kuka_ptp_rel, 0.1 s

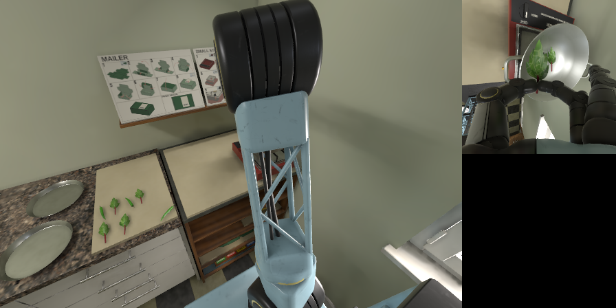R joints -15 15 -37 101 -15 57 71, 639 -275 283, 4 -41 -91, 10 -91 41, 0, tips 0 -14 158, 30 101 174, 0 6 161, -30 97 176. Torso joints 471. Camera 17 165 724, 70 -35 -63, -45 -89 0

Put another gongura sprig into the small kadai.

PTP_REL {A1 2.44, A2 1.47, A3 -0.02, A4 -0.74, A5 1.42, A6 -1.38, A7 -2.59}
